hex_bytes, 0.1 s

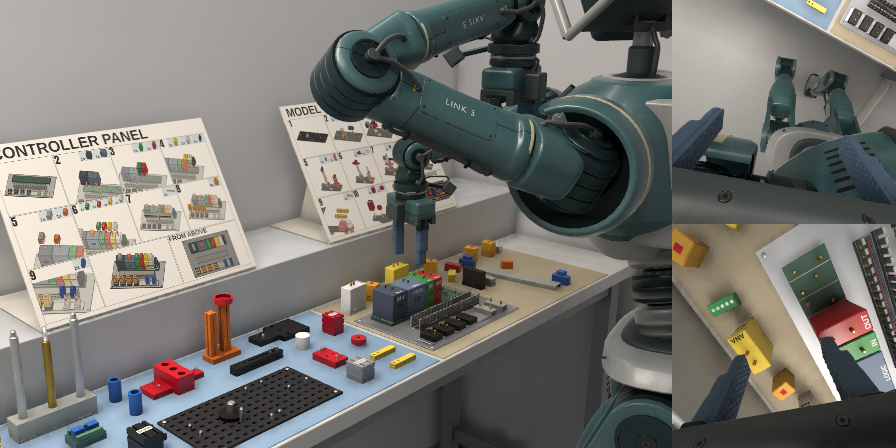R 151 521 1601, 1 100 0, 50 0 -87, 68. L 243 221 1140, 0 100 0, 53 0 85, 110. Base. Camera 1416, 0 28 96, 100 0 0

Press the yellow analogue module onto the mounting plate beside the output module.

80D7CD8038058035A1616800800800800800800000800800800
